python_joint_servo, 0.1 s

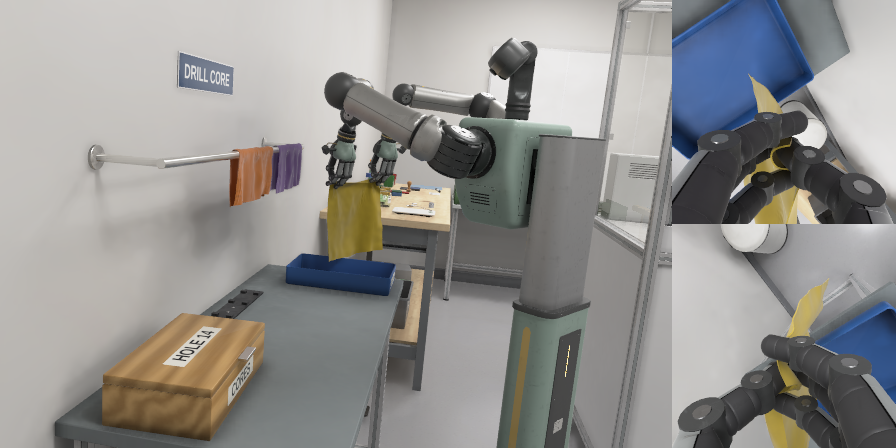R joints 115 20 -100 83 -84 9 -29, 639 -98 339, 27 0 -96, -96 -3 -27, 0, tips 0 -5 144, 23 -6 143, 0 10 150, -23 -4 143. L joints 115 21 -101 84 -84 10 -26, 632 111 332, 25 0 -97, 97 2 25, 0, tips 0 4 144, 23 6 143, 0 -11 149, -23 5 143. Torso joints 785. Base. Camera -801 1431 534, 72 -67 -17, -67 -74 7
right.servo_j([2.001, 0.349, -1.746, 1.444, -1.466, 0.159, -0.510])
right.gripper.move(0.000)
right.move_thumb(0.000, -0.005, 0.144)
right.move_index(0.023, -0.006, 0.143)
right.move_middle(0.000, 0.010, 0.150)
right.move_ring(-0.023, -0.004, 0.143)
left.servo_j([1.999, 0.375, -1.756, 1.474, -1.465, 0.167, -0.454])
left.gripper.move(0.000)
left.move_thumb(0.000, 0.004, 0.144)
left.move_index(0.023, 0.006, 0.143)
left.move_middle(0.000, -0.011, 0.149)
left.move_ring(-0.023, 0.005, 0.143)
torso.move(0.785)
base.move(0.000, 0.000, 0.000)

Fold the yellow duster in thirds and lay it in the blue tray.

right.servo_j([2.001, 0.348, -1.747, 1.442, -1.465, 0.159, -0.511])
right.move_thumb(0.000, 0.005, 0.138)
right.move_middle(0.000, -0.007, 0.143)
left.servo_j([1.998, 0.374, -1.756, 1.473, -1.464, 0.167, -0.455])
left.move_thumb(0.000, -0.007, 0.138)
left.move_index(0.023, 0.006, 0.144)
left.move_middle(0.000, 0.003, 0.143)
